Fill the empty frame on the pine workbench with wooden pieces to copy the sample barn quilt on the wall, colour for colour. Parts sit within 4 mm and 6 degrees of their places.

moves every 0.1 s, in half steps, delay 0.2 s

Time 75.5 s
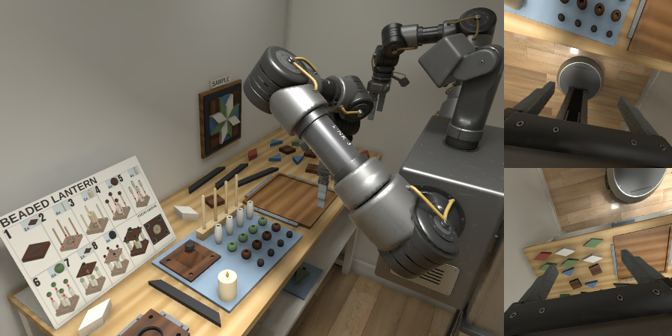C528 R622616581500600500446500416110e673534545 L558635464500600500554500584110e514545425

hold
R500494500 L500494500
R500482500e500482500 L500482500e500482500
R500466500e500464500 L500466500e500466500
R500452497e500454500 L500452500e500454500
R500444497e499450496 L500444497e502448496
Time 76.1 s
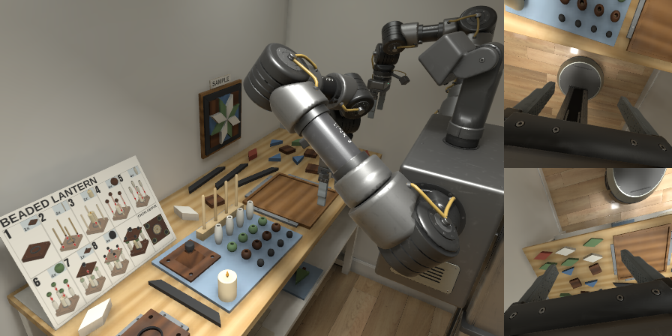C528 R622612581500600500446500416110e673530545 L558631464500600500554500584110e514541425

R500446500e499452496 L500448497e502450496
R500454500e499456499 L500456500e500456500
R500460500e501458501 L500458500e499458501
R500462500e501458501 L500460500e499458501
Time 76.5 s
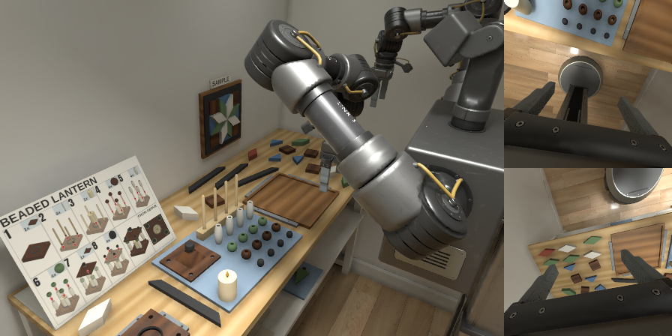C528 R622601581500600500446500416110e672520544 L558620464500600500554500584110e514531424

R500468500e503464506 L500468500e497464506
Re503480506 Le497480506
hold
hold
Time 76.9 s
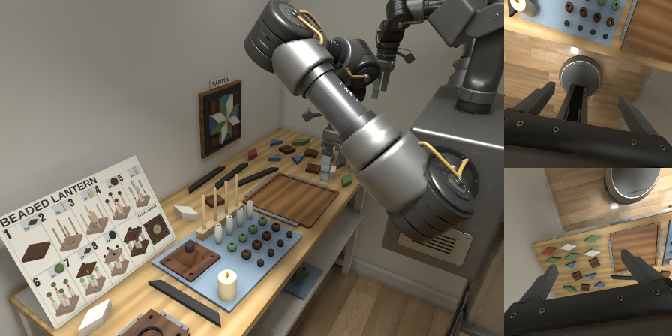C528 R622595581500600500446500416110e673513545 L558614464500600500554500584110e514524425

R500498500
hold
hold
B500500504
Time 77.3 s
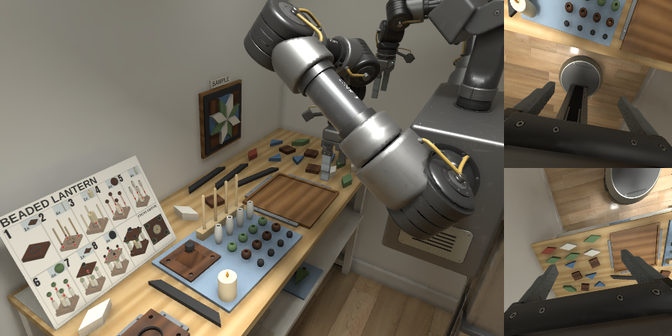C528 R622595581500600500446500416110e673513545 L558614464500600500554500584110e514524425

B500500515
B500500533
R493498498 L497500497 B500500549
L495500494 B500500559
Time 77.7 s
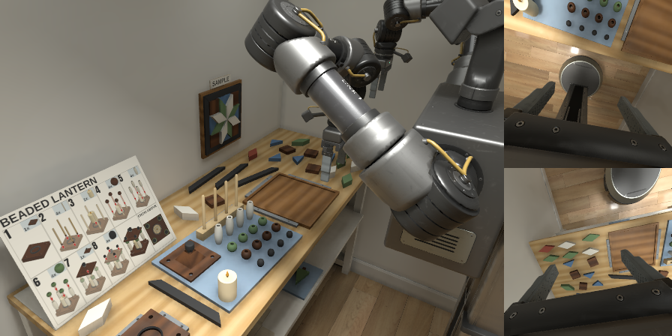C528 R614595581500600500450500413110e667513548 L556614461500600500550500587110e513524420

B500500563
B500500561
B500500553
B500500539
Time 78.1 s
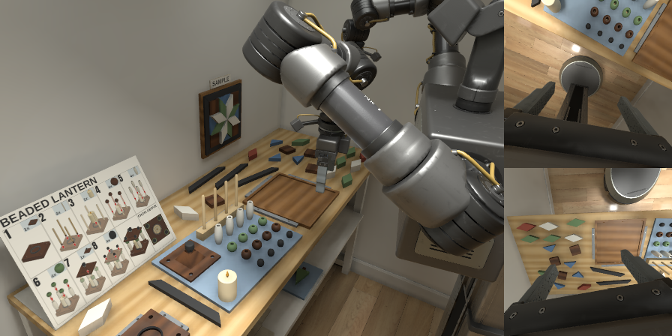C528 R583595576500600500467500406110e641513554 L548614447500600500533500594110e515524400

B500500523
R504500502 B503500508
R506500503 L503498503 B515500500
B530500499
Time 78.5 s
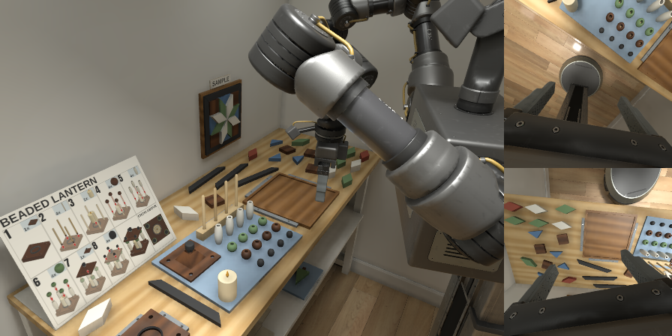C528 R570595573500600500475500403110e630513555 L546614442500600500525500597110e516524391

R490504504 B542500499
B549500500
L487504501 B548500500
B540500500
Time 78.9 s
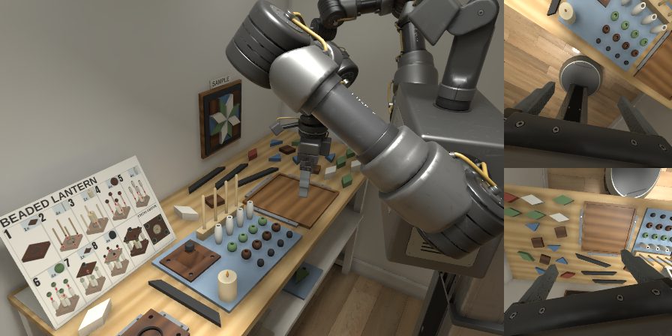C528 R555595578500600500474500403110e615513559 L530614447500600500525500597110e500524396

B525500500
B509500502
B501500511
B499500527
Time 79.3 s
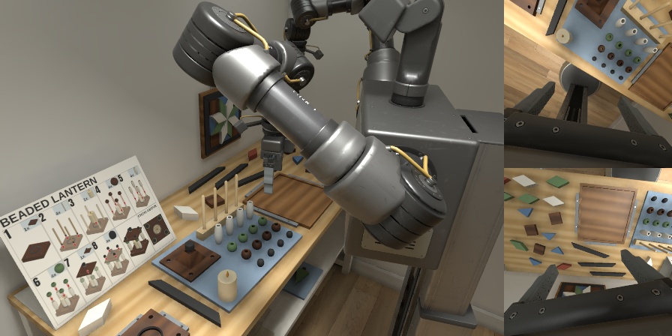C528 R542596581501600500475500403110e602513562 L518614450501600500525500597110e488524399

R496500496 B499500543
R486502497 L489504497 B500500556
B500500564
R496498496 B500500567
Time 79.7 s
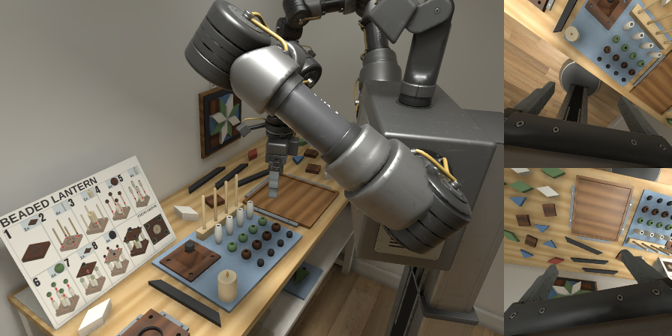C528 R525595573500600500486500401110e586513562 L517614440500600500513500599110e493524386

B500500564
B500500558
B500500547
R500502503 B500500533
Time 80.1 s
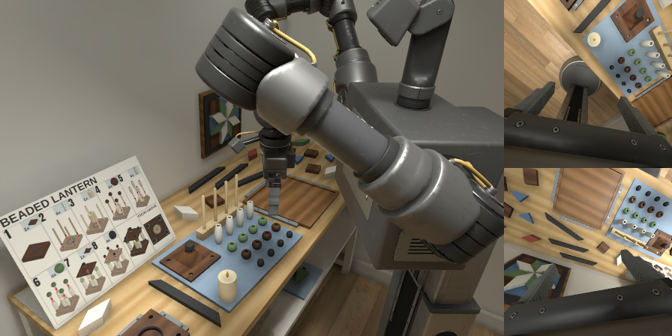C528 R497595556500600500506500400110e559513558 L515614424500600500494500600110e502524367

R501502504 B500500517
R505500506 L501498504
hold
hold
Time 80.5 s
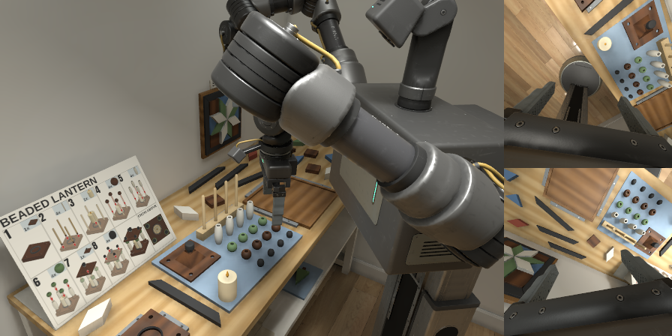C528 R489595550500600500512500401110e551513555 L515614419500600500488500599110e506524361

hold
hold
hold
L501500499
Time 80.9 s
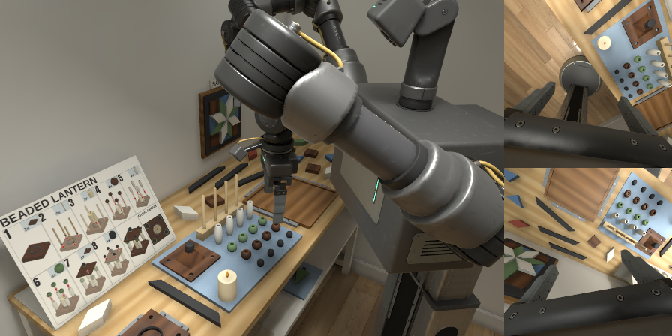C528 R490595551500600500512500401110e552513556 L515614420500600500488500599110e506524362

hold
hold
hold
hold
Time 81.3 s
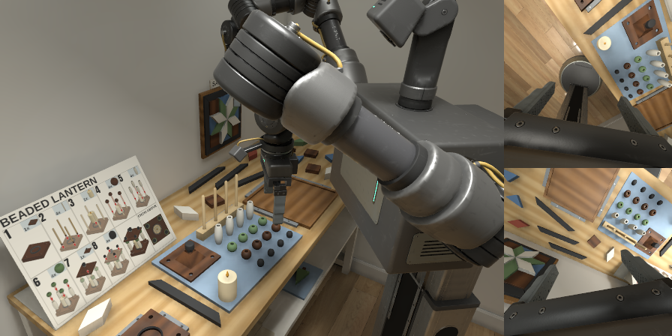C528 R490595551500600500512500401110e552513556 L515614420500600500488500599110e506524362

R503502506500498500500
R509508519501496501500
R517516536501490504500
R523524552501486504500e532518523
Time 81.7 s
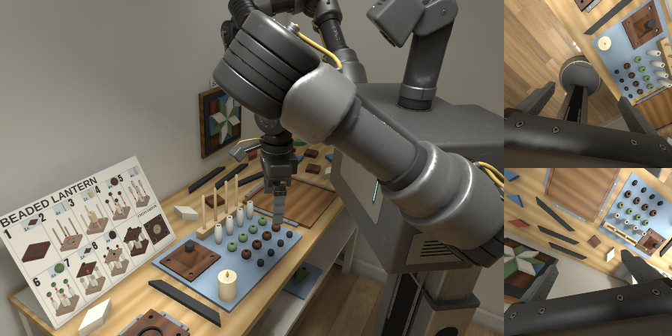C528 R490596552500600500513500401110e553514556 L515614420500600500488500599110e506524362

R531536564501482504500e537522526
R541546571503476503500
R549560574503470503500
R555570574503468503500
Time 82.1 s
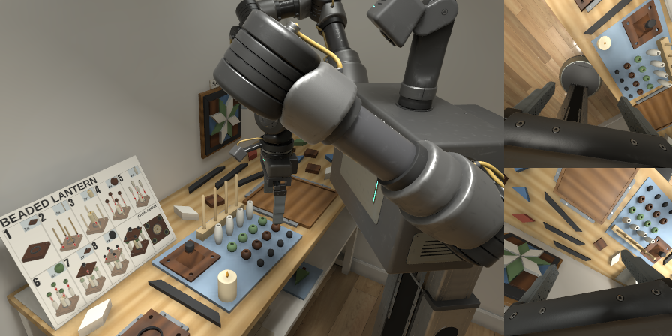C528 R497603565497600501526502403110e560519562 L515614420500600500488500599110e506524362

R558582569504464502500
R558590558503460500500e542560537
R559598546503458497500e540568537
R555598533503456497500e533568532
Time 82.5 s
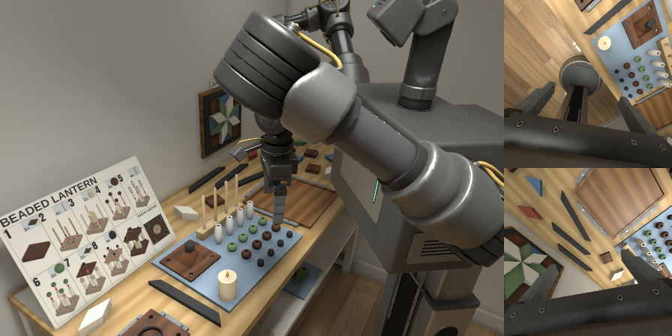C528 R508619579495600501550503413110e570530570 L515614420500600500488500599110e506524362

R551596523502456496500e524562526
R545590513502458496500e516560523
R537578504502462496500e512552519
R530564500502466496500e508544514
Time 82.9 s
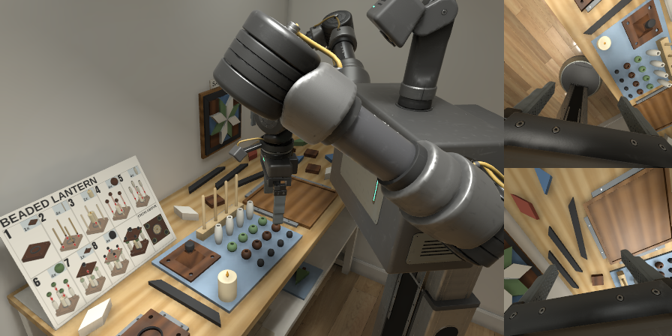C528 R519639584497600500574502433110e576543576 L515614420500600500488500599110e506524362

R523552498500474494500e505534512
R516536496500482497500e501524507
R509520498500490497500e501512504
R504506499500496500500
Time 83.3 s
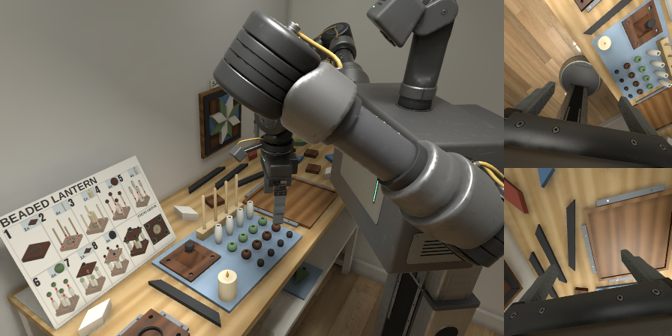C528 R524651584500600500586500449110e577551578 L515614420500600500488500599110e506524362

hold
R500498500500500500500
hold
R500500500500500500460
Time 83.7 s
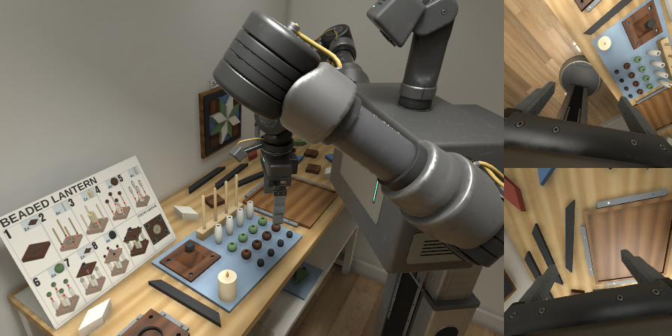C528 R524652584500600500587500451110e577551578 L515614420500600500488500599110e506524362

R490508507500500500460
R474518516500500500460
R452534528500500500460
R435548541500500500460
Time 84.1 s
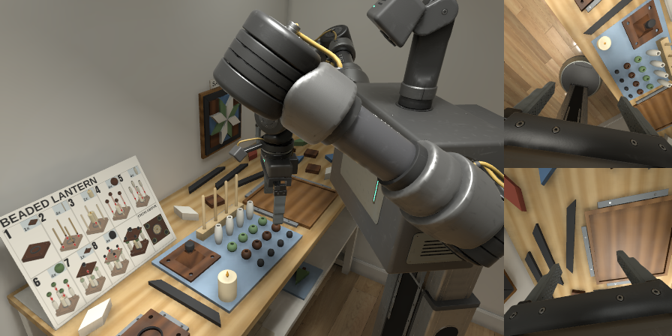C528 R522653586500600500587500451082e574553579 L515614420500600500488500599110e506524362

R420560552500500500472
R408566560
R408566560503500500500
R413566556
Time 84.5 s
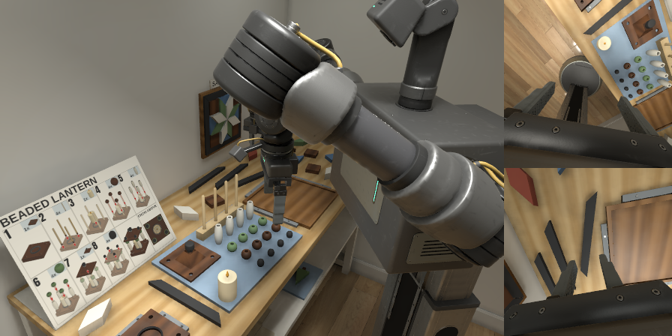C528 R506665596500600499587500451040e559568581 L515614420500600500488500599110e506524362

R430562542
R452560528
R474548516
R491532508
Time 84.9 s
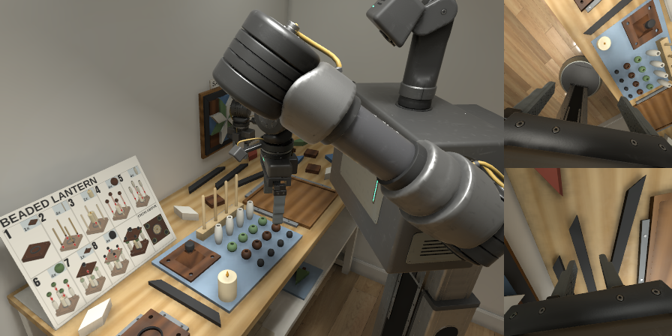C528 R492678605500600499587499451040e542589577 L515614420500600500488500599110e506524362

R498516504
hold
R500500500500500500500
hold
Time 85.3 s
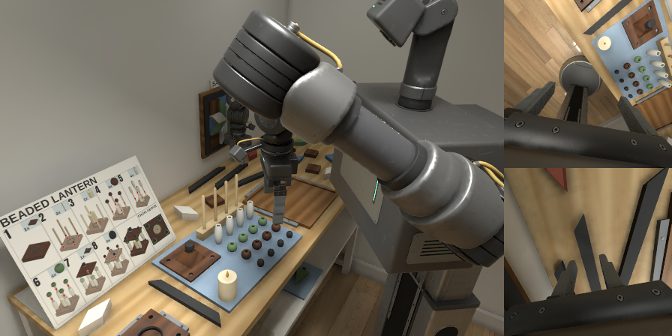C528 R491683606500600500587500451040e539593576 L515614420500600500488500599110e506524362

hold
R496516498
R494532497
R496540498
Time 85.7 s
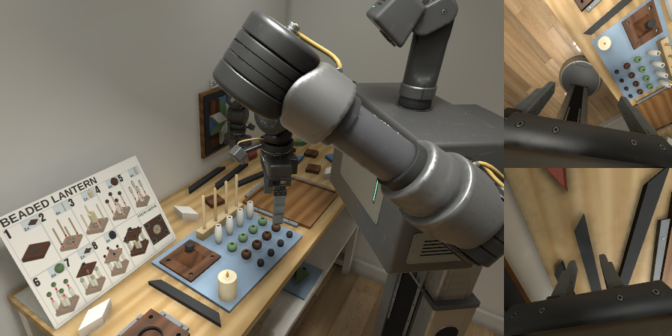C528 R490684606500600500587500451040e538593575 L515614420500600500488500599110e506524362

R497536500
R499526499
R501516499
R503506500
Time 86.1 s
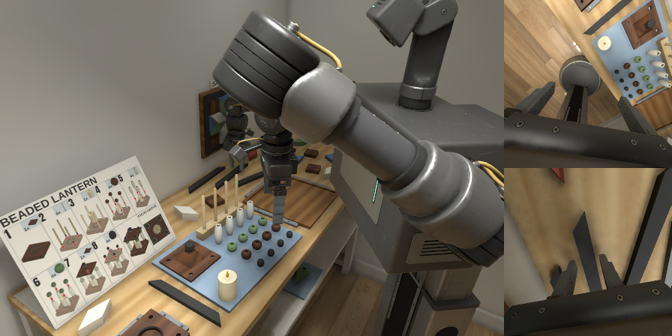C528 R490691605500600500587500451040e535598573 L515614420500600500488500599110e506524362

hold
hold
R500500500500500500460
hold
hold
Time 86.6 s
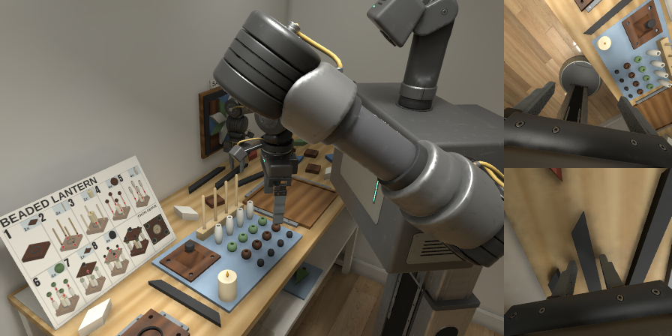C528 R490692605500600500587500451040e535599573 L515614420500600500488500599110e506524362

hold
R500496500
R501478499
R507458496500494500500
